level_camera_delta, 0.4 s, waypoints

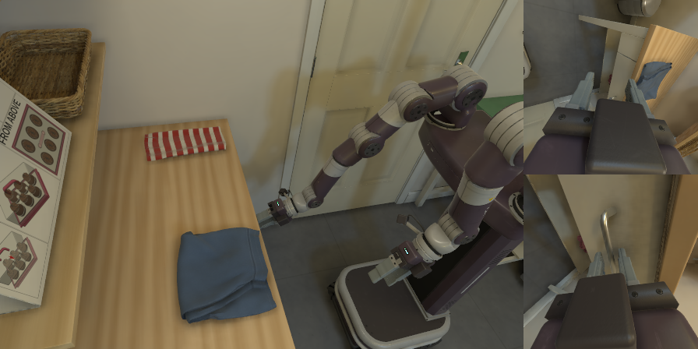R 52 1018 740, -86 46 -22, -44 -89 -12, 28. L 366 801 431, -55 82 -15, -80 -57 -20, 59. Base. Camera 1755, 5 72 69, 100 -7 0

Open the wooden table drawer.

R500500500500501499488 L500501500500500502500 B499500500
